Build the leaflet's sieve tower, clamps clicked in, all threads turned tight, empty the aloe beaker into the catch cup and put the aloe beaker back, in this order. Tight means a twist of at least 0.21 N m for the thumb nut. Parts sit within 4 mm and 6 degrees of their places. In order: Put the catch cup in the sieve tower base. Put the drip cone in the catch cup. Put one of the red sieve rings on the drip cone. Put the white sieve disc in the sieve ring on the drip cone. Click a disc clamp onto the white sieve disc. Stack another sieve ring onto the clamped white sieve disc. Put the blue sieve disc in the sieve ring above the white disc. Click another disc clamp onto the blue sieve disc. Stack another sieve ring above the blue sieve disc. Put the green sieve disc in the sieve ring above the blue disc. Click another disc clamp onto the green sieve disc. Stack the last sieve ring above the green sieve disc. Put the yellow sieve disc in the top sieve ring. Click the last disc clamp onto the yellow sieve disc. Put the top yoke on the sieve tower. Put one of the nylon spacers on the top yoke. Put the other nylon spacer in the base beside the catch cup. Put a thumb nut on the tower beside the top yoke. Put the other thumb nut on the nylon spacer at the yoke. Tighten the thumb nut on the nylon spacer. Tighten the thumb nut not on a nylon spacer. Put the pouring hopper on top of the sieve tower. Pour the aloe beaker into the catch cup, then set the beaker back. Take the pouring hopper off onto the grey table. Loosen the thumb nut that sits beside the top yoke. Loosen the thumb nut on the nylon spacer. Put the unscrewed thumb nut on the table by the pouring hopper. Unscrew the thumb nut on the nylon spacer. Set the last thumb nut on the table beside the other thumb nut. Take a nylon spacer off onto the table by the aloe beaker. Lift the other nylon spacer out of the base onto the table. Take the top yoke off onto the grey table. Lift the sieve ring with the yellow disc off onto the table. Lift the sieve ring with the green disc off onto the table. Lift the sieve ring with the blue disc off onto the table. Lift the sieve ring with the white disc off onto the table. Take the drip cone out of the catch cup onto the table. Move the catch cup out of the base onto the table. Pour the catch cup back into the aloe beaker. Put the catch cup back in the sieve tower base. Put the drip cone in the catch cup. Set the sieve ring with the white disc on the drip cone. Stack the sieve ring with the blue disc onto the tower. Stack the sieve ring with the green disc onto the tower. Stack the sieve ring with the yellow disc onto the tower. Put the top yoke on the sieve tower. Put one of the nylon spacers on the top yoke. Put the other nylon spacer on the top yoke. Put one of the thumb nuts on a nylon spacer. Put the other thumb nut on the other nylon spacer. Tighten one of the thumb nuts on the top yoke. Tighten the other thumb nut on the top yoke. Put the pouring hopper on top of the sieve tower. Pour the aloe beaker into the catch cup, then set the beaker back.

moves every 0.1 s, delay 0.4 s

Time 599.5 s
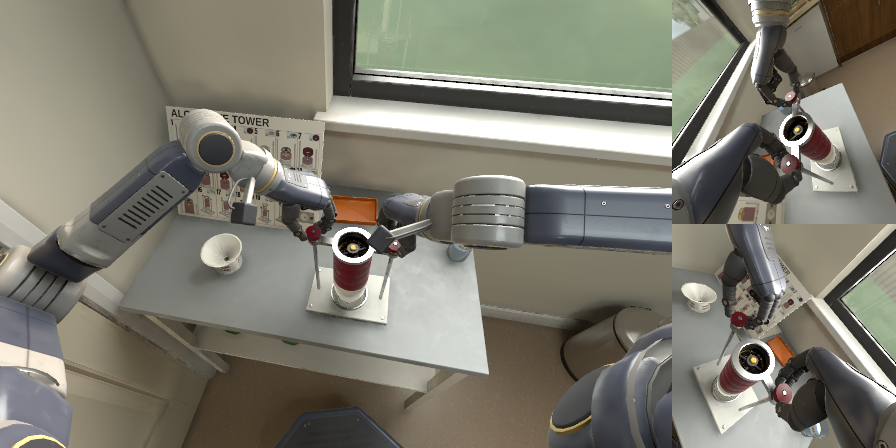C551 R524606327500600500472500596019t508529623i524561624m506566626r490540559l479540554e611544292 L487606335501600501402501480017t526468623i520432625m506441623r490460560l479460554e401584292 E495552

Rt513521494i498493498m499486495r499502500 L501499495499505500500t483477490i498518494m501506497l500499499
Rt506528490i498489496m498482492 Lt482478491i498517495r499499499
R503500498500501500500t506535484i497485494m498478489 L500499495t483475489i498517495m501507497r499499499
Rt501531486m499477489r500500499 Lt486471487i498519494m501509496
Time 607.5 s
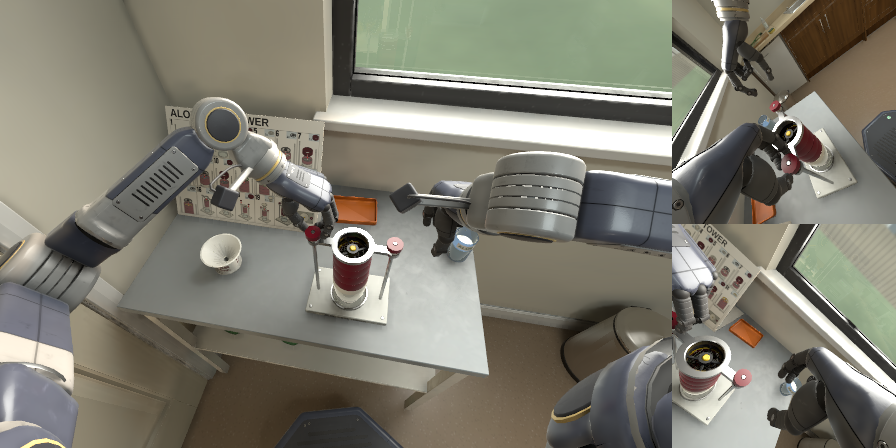C551 R539596325500600500507500600044t515517625i523577626m506576625r490540566l479539560e615544284 L487606335501600501401501511011t509464621i524431626m505444622r490460557l479460552e404582295 E495552

R497499498500498500500t500504499i500497499 Lt502495499i500507499m500499500r499500500
R496498498500495500500t500502500i500498500m500499500 L499498491t499500499i500499500r499501500
R495498499500491499500m500499500 Lt499501499i500498499m500497499
R493498500501486500500 L499498491t500503499i500497499m500496499
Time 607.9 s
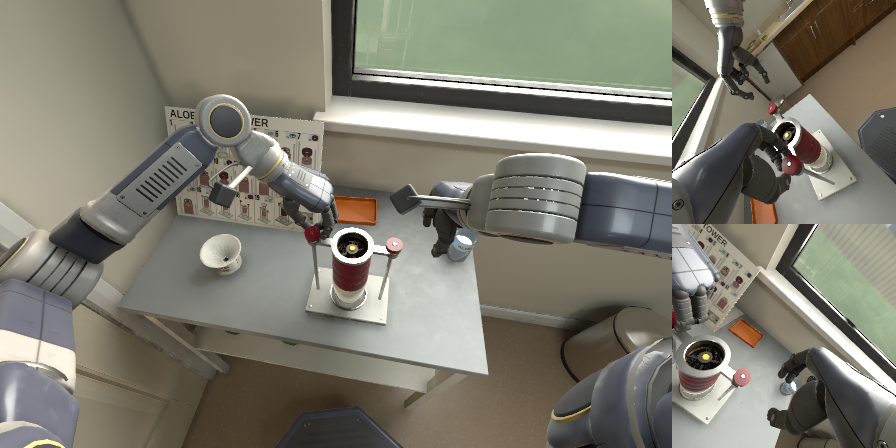C551 R539596325500600500507500600044t515517625i523576626m506576625r490540566l479539560e615544284 L487606335501600501401501514011t509464622i524432626m506445623r490458556l478459551e405582296 E495552

R491498501501483500500 L500496491t500504500i500497500m500495500
R491498501501483500500e504508494 L500493491t502512502i500492500m501484502r500501503l500501503
R492498500500483500500e503505494 L500483492500500500500t504513502i499491500m501479502r500501504
R492499500500482500500e502508495 L498472496500496501500t507513502i499496500m502481501r500498505l501502506
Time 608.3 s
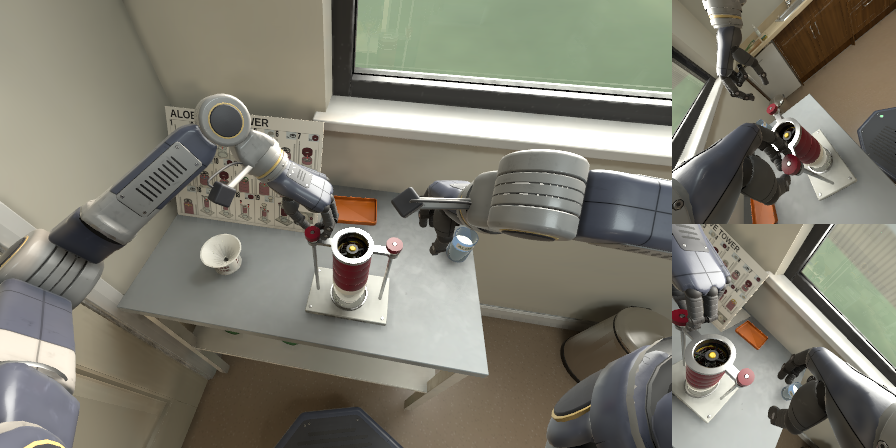C551 R538596325500600499497501600040t515519625i523574626m506575625r490540566l479539560e616545283 L487606335501600501401501515014t508466622i524429626m505444623r490459556l478459551e405581296 E495552

R491499503500482500500e503510497 L490466503500491500500i500501500m501492501r500500506
R491500504500482500500e501509499 L480466510500486500500t503504501i500503500m501500501l500500503
R491500503500482500500e502510499 L467475515499483500500m500504500r500502504l500500502
R491500502500482500500e500508501 L459487517499482500500r500500502l500500502
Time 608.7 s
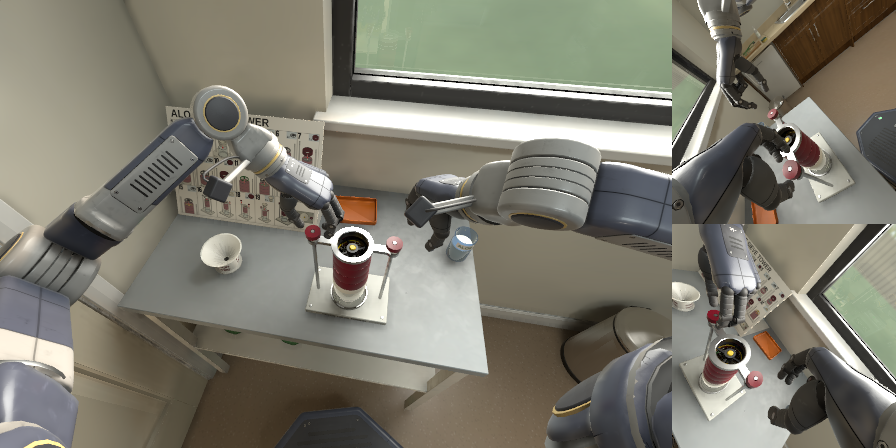C551 R534595327501600500471500596040t515519625i523574626m506574625r490540566l479539560e618548281 L487601334501600501401500514039t510477623i524421626m506426625r490460559l478460554e405580298 E495552

R491499501500482500500 L457505516500481500500
R491499500501482500500 L459520515501481500500r500500501
R491501500501483501500 L464532514500481500500
R492504500500482500500 L469538513500481501500e487521475
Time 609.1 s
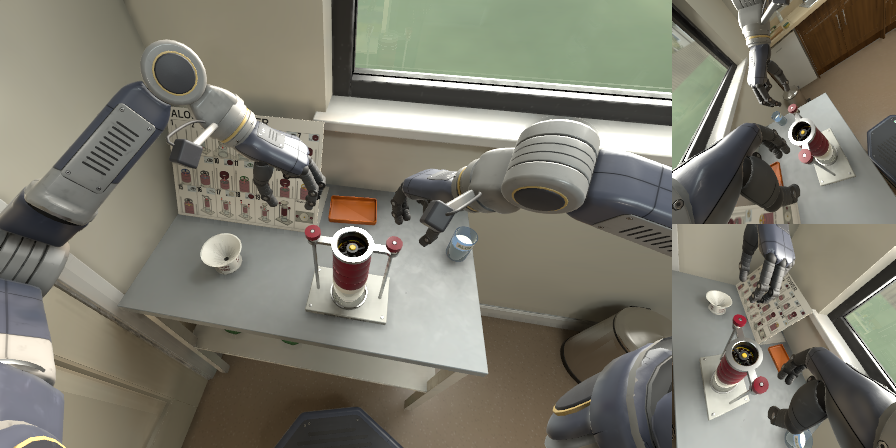C551 R530595328500600499446501584040t515519625i523574626m506574625r490540566l479539560e619552280 L476589339500600500400500493045t514483625i524423626m507423625r490460565l478460558e400573296 E495552

R495506499500482500500 L473540510500482501500e490521475
R497507497500482500500 L476540508500483500500e494522476
R498507496500483500500 L482532506501486500500e497517482
R498507496500484500500 L488522504501490501500
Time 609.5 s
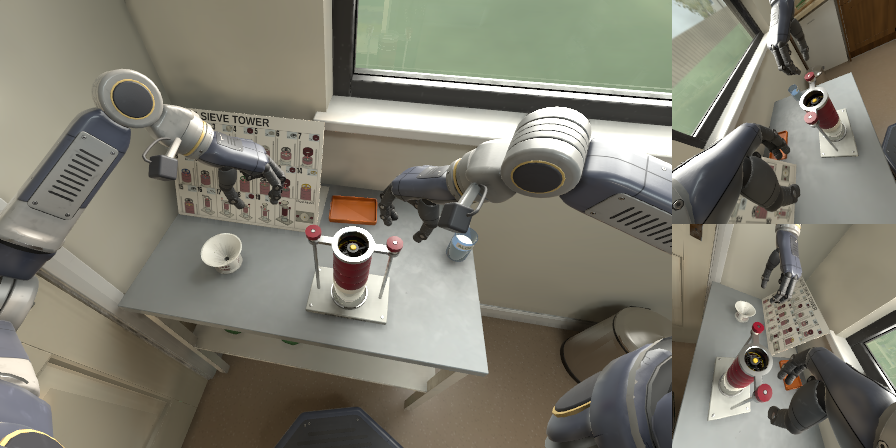C551 R527596329500600500426500567040t515519625i523574626m506574625r490540566l479539560e618556282 L460599346501600500407501464045t514483625i524423626m506423625r490460566l478461559e392579286 E495552

R499505497500486500500 L494511502
R499504497500490500500 L498503500500499500500
R500506498501495500500
R500510498e499504499
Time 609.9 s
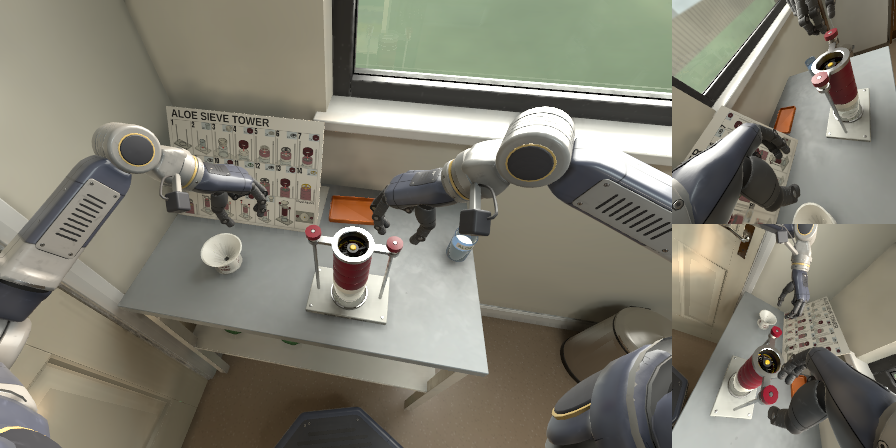C551 R525599329500600500411500545040t515519625i523574626m506574625r490540566l479539560e617562283 L451614350500600500417500444045t514483625i524423626m506423625r490460566l478461559e389588276 E495552

R500511498500500500500e501503498
R500510499
R500507500
hold
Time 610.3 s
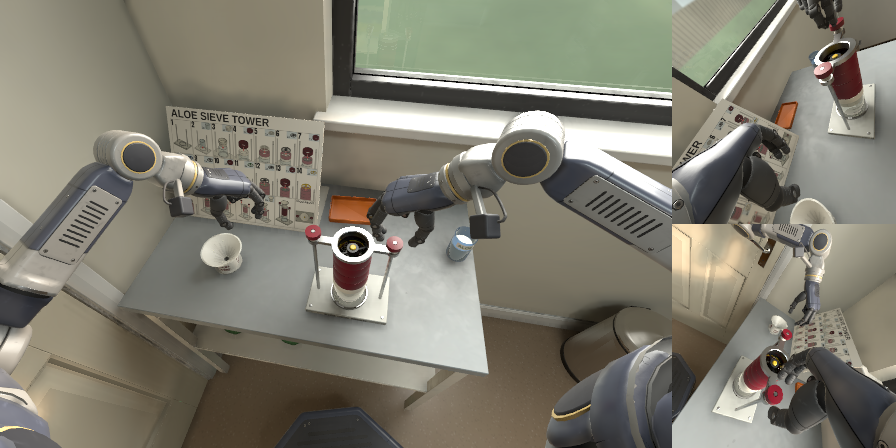C551 R525602328500600500406500533040t515519625i523574626m506574625r490540566l479539560e616566284 L449616350500600500419500442045t514483625i524423626m506423625r490460566l478461559e389589274 E495552

hold
R500500498t500502500i501497500m500499500
R500501498t500511500i501489500m500490500
Rt500507499i500496499m500497499
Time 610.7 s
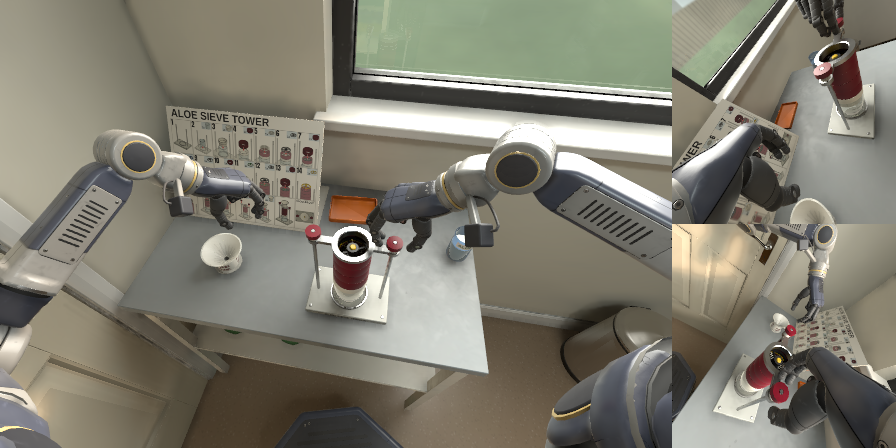C551 R525606328500600500406500533040t515519625i523574626m506574625r490540566l479539560e616567283 L449616350500600500419500442045t514483625i524423626m506423625r490460566l478461559e389589275 E495552

Rt502524494i498488497m500489497r500500498l500501498 L500500499
Rt500501500i500498500m500495500r500500501l500501500
Rt500498500i500501500m500500501
Rt502518495i499491498m499494498r500500499l501500500
